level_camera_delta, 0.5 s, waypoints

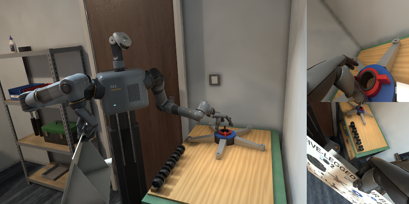R -332 360 827, -49 87 -8, 85 50 15, 0, tips 17 40 123, 24 53 124, 6 53 124, -14 43 56. L 410 622 1368, 19 98 6, -93 20 -32, 96, tips 17 14 121, 29 -107 123, 6 -107 124, -13 -40 67. Base. Camera 1545, -3 28 96, 99 10 0

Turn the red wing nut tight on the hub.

R501499500500500501500t508539477i498473485m500485491r500499500 L502516482493500521500t500499500i500500500m500500500r500500500 B500500501
